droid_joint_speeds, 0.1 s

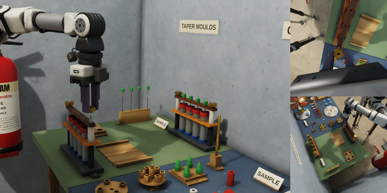R joints -40 109 73 135 65 88 -5, 509 -169 1001, 0 0 -100, 100 -3 0, 29. Torso joints 615. Base. Camera -181 -710 1237, 86 46 -23, 48 -88 3

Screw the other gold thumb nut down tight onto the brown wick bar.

[0.01, -0.03, 0.07, 0.03, 0.07, -0.04, -0.01, 0.84, 0.000, 0.000, 0.000, 0.00]
